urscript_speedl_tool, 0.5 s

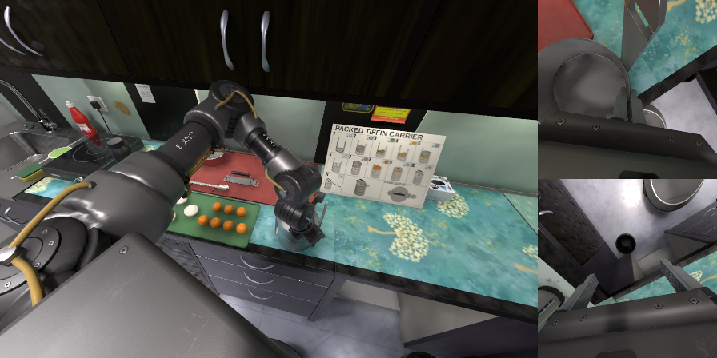R 606 336 -108, 0 100 0, -84 0 54, 110. L 138 566 331, 37 90 23, 53 0 -85, 4. Base. Head 33 44. Camera 663, 0 69 72, 100 0 0

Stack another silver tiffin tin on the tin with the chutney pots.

speedl(in_tool([0.000, 0.000, 0.000, 0.00, 0.00, 0.00]), a=5) # right
rq_move(0) # right
speedl(in_tool([0.000, 0.001, 0.001, -0.01, 0.01, 0.00]), a=5) # left
rq_move(195) # left
set_base([0.000, 0.000, 0.000])
set_head([0.00, 0.00])
